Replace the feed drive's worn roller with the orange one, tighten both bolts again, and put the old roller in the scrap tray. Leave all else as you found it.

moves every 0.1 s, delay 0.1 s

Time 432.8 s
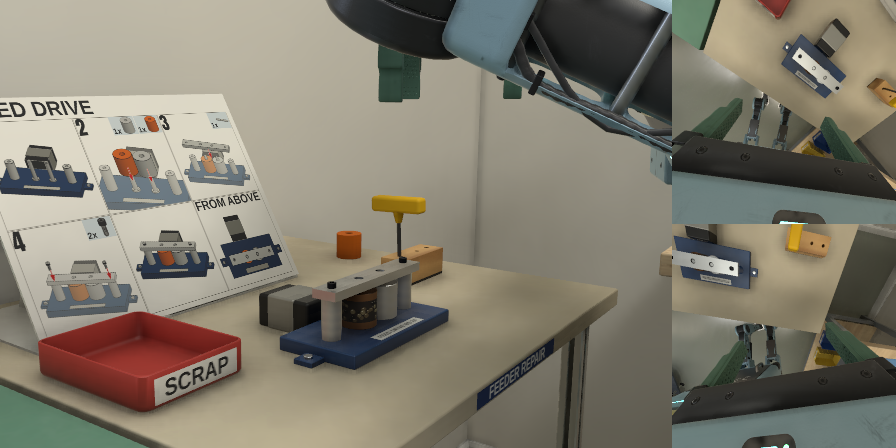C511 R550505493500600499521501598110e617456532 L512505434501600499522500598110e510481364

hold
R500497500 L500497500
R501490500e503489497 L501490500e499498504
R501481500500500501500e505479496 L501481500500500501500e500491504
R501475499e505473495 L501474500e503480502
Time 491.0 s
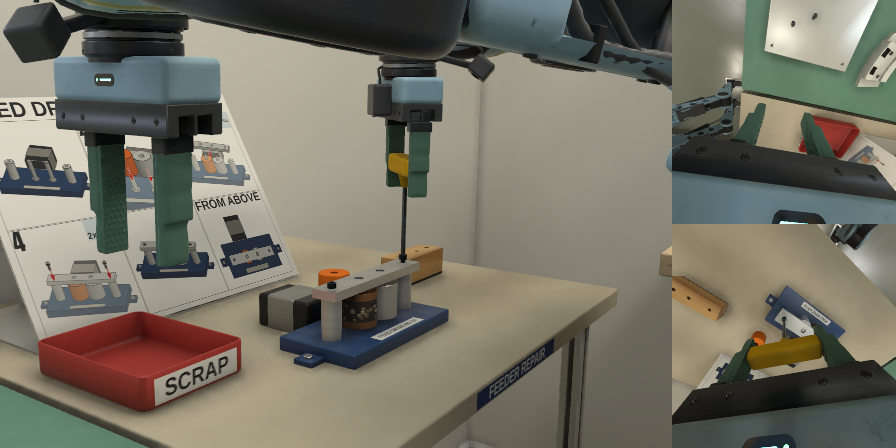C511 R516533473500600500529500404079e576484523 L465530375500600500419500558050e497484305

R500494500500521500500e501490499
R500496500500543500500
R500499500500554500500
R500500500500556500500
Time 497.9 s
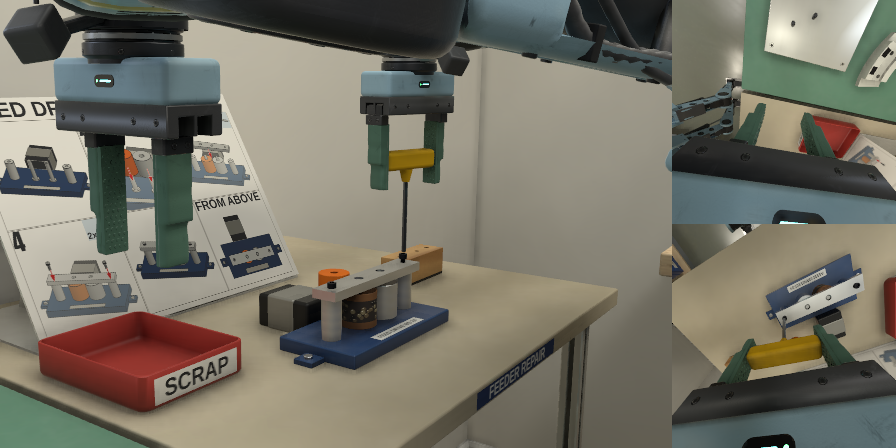C511 R516531472500600500421500439079e576479522 L465530375500600500419500558050e497484305

R500500500500555500500
R500500499500555500500e501493499
R499500499499556500500
R499500500499556500500e502491499
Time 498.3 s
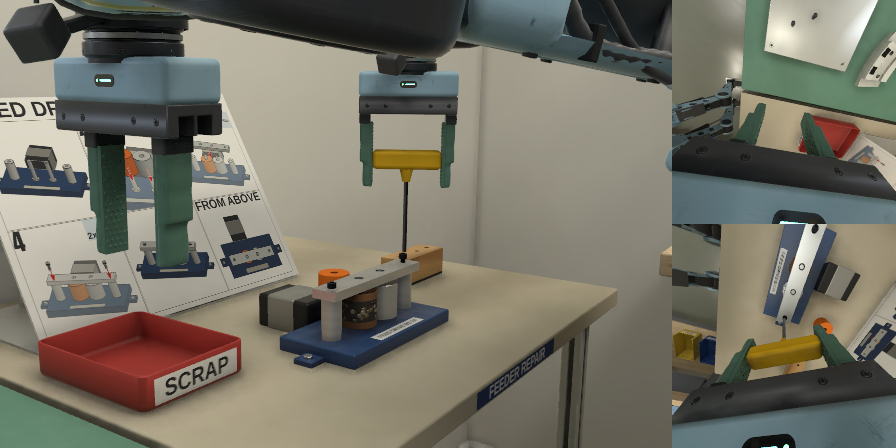C511 R516531472500600500401500516079e577477522 L465530375500600500419500558050e497484305

R500500501500556500500
R500499500500556500500
R500500500500556500500
R499500500500556500500e501491498
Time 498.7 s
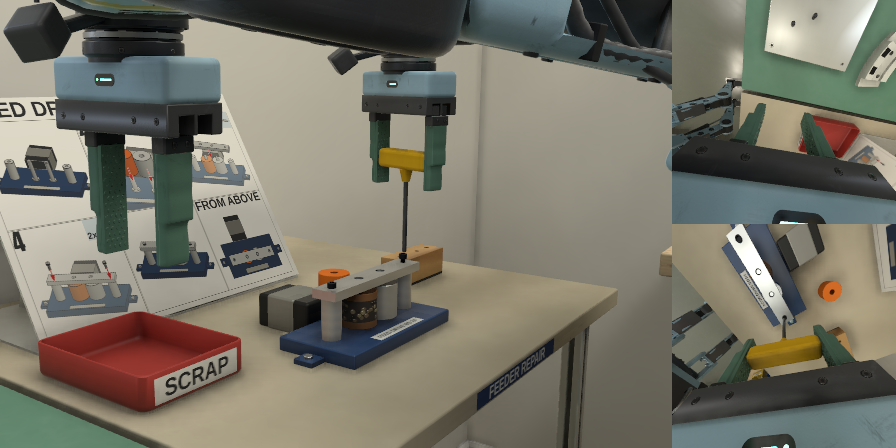C511 R516531472500600500446500584079e577474521 L465530375500600500419500558050e497484305

R499500500500555500500
R499500500499555500500
R500500501499556500500e501491497
R500500501500556500500
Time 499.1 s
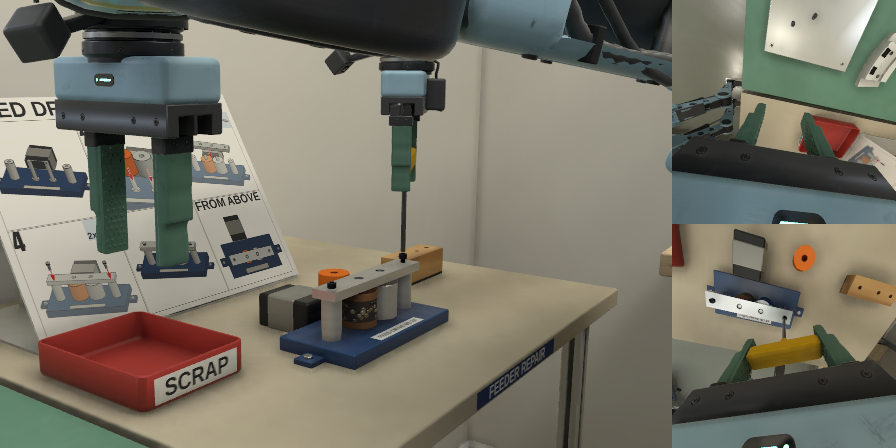C511 R516532472500600500524500597079e577471520 L465530375500600500419500558050e497485305

R500499501500556500500
R501500500500556500500e503490498
R500500501500556500500
R500500500500555500500
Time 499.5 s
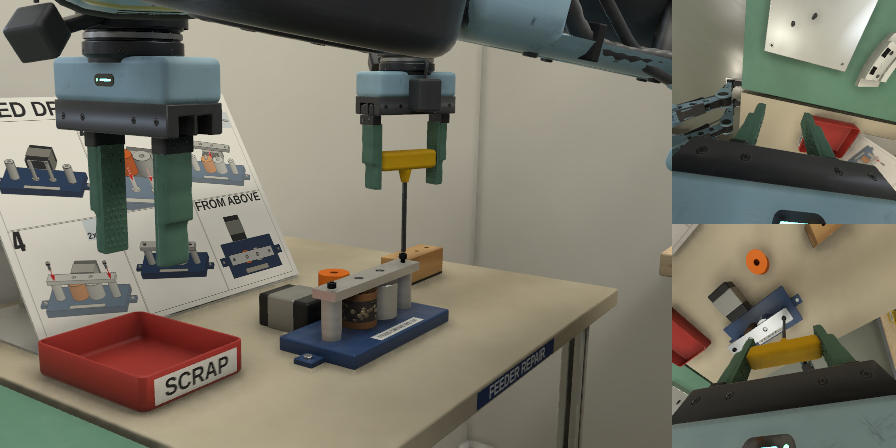C511 R516531473500600500588500547079e578466519 L465530375500600500419500558050e497484305

R501501500499555500500e502489496
R501499500500552501500
R500500500500533500500
R500502500500512500500
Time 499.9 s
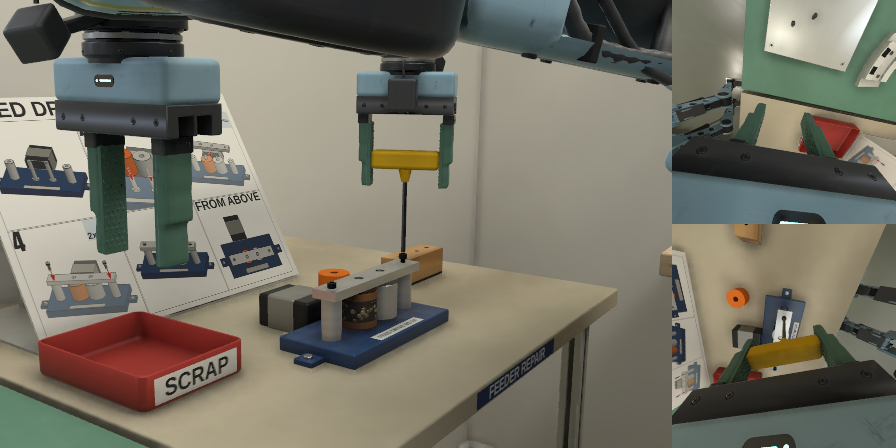C511 R516532473500600500596500473079e579462517 L465530375500600500419500558050e497484305

R500505500
R500505500
R500503500500500500500
hold
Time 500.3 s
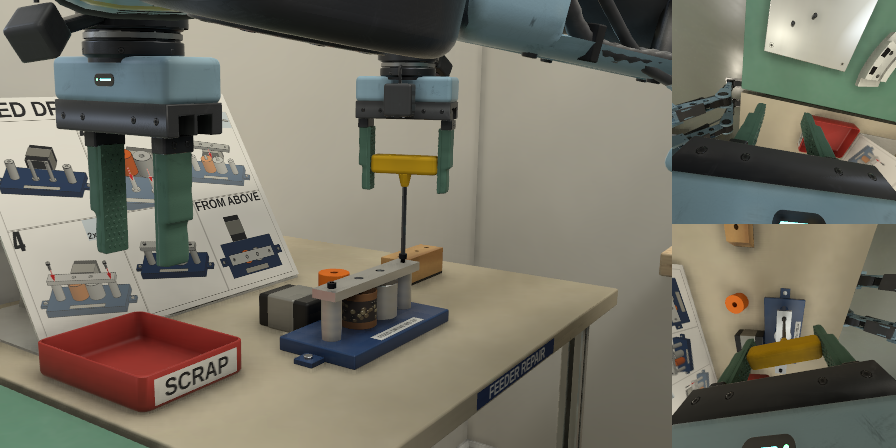C511 R516533473500600500595500469079e579462517 L465530375500600500419500558050e497484305

hold
R500501500500479500500
R500501500500458500500e499507503
R499501500500449500500
R499501500500448500500
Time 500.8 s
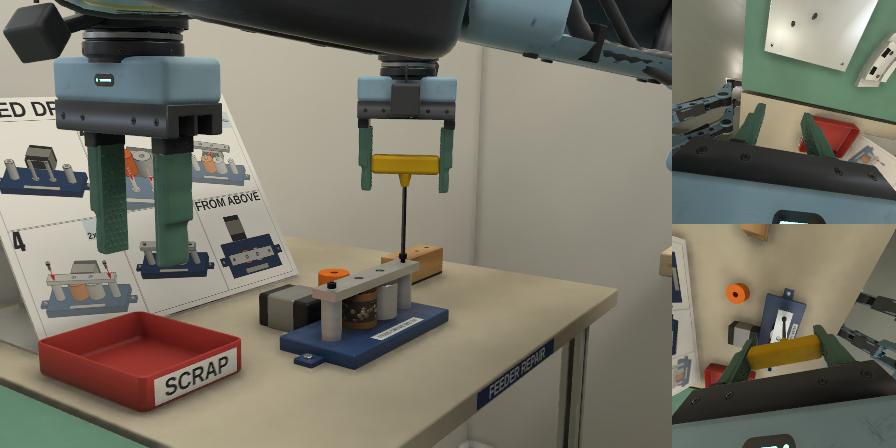C511 R516533473500600500600500498079e579463518 L465530375500600500419500558050e497484305

R500501500500448500500e498512504
R500501500500452500500
R500501500500469500500
hold
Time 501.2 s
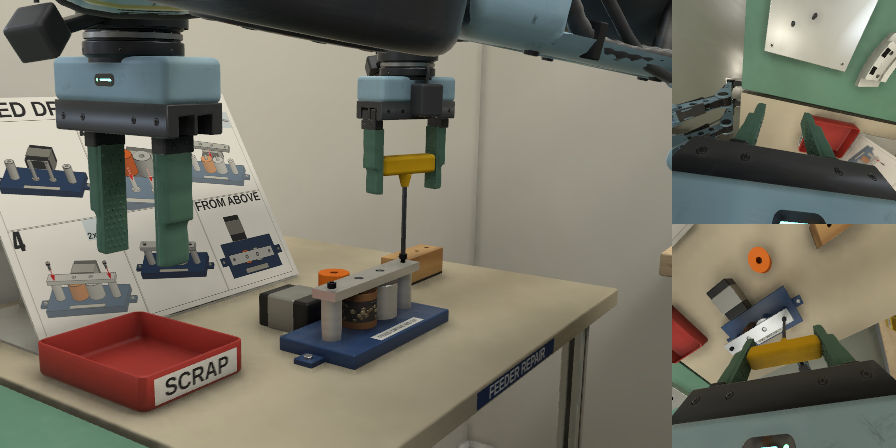C511 R516533473500600500575500566079e578468519 L465530375500600500419500558050e497484305

R500501500500498500500
hold
R500500500
R500495500
R498489498500502500500
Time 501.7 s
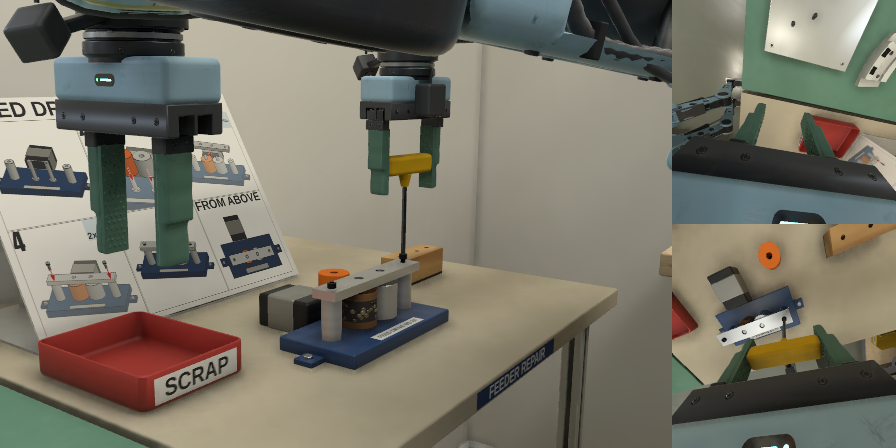C511 R516533473500600500567500574079e578469520 L465530375500600500419500558050e497484305

R492488489500510500500e493490489
R485493478500520500500e483490479
R477497468500528500500e475492470
R473499462500533500500e472494464
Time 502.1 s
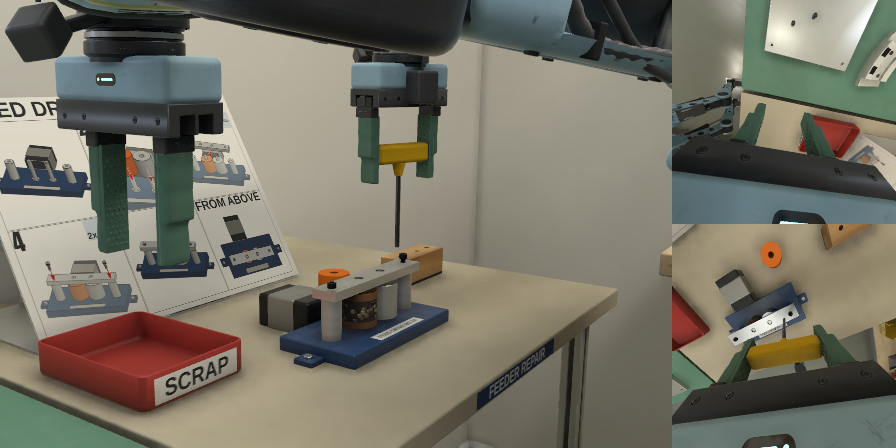C511 R513529468500600500578500563079e574466515 L465530375500600500419500558050e497484305

R471500460500535500500
R472501461500535500500
R475500466500531501500
R480501472500525501500
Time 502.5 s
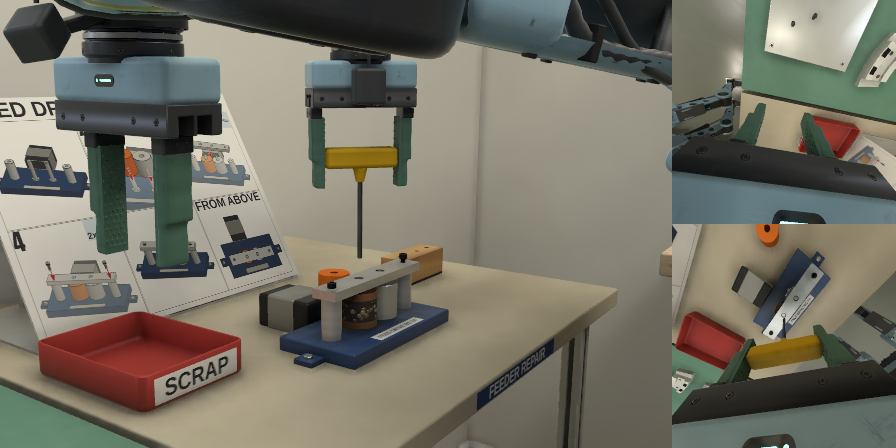C511 R501529452501600500598499518079e562464498 L465530375500600500419500558050e497484305

R488506483499516501500
R494511492499508500500
R498508498
hold
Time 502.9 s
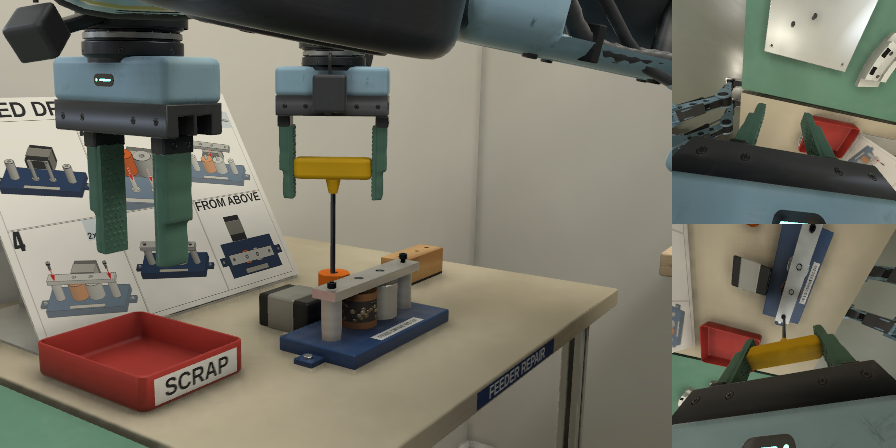C511 R495532443500600500600500491079e557467489 L465530375500600500419500558050e497484305

hold
R500501501
R499503502
R499503502
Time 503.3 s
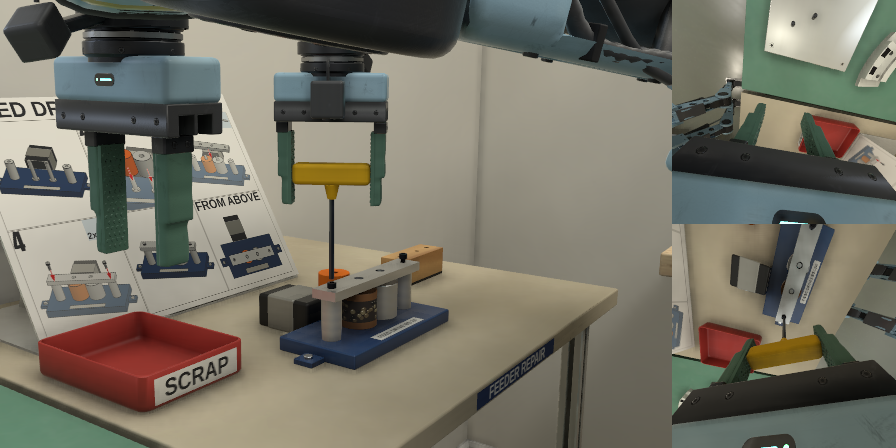C511 R495533443500600500600500491079e557467489 L465530375500600500419500558050e497484305

R500503501
R500503500e501497499
R500504500e500499499
Re499499498
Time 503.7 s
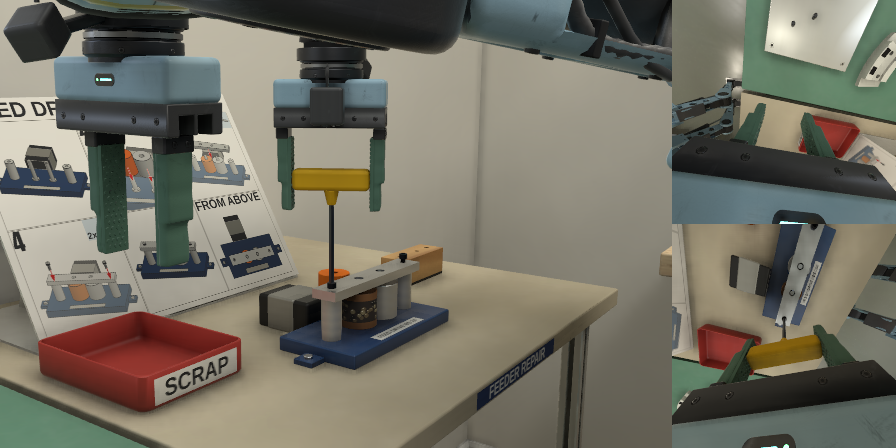C511 R495534444501600500600499491079e557467489 L465529375500600500419500558050e497484305

R500503500
R500501500501500501500
hold
hold
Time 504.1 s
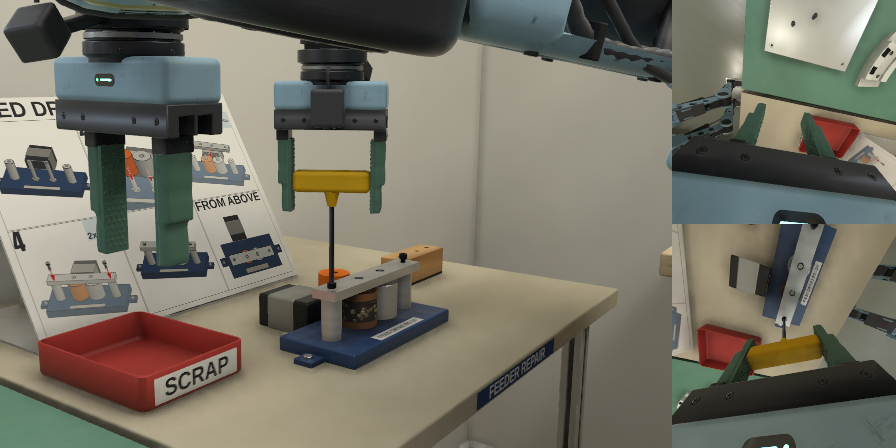C511 R495534443500600500600500491079e557467489 L465530375500600500419500558050e497484305

hold
R499501500500478500500
R499501500500456500500
R499501500500447500500e499509504
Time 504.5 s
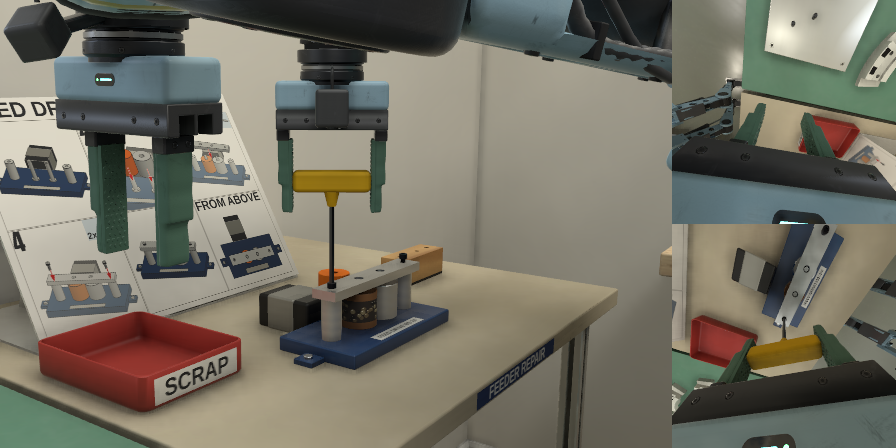C511 R495534443500600500599500512079e557468489 L465530375500600500419500558050e497484305

R499501500500447500500
R499501500500446501500
R500501500500446501500e500506504
R500501500500446500500
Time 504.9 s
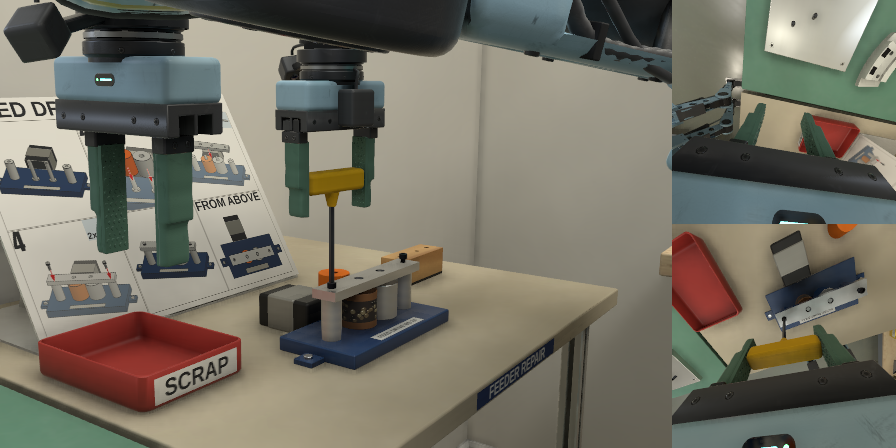C511 R495534443500600500561500579079e556472491 L465530375500600500419500558050e497484305

R499501500500446500500
R500501500500446500500e499506502
R500501500500446500500
R500501500500447500500
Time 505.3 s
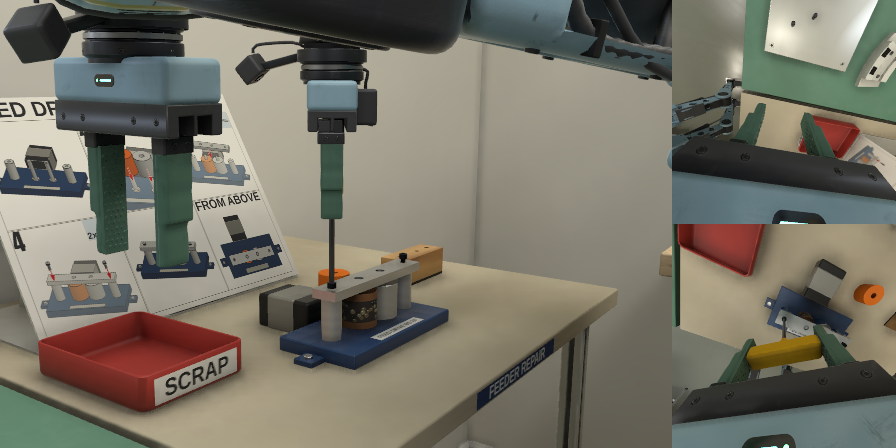C511 R495534443500600500486500599079e556474492 L465530375500600500419500558050e497484305

R500501500500447500500e499505501
R501501500500447500500
R501501500501447501500
R501501500501446500500e499507501
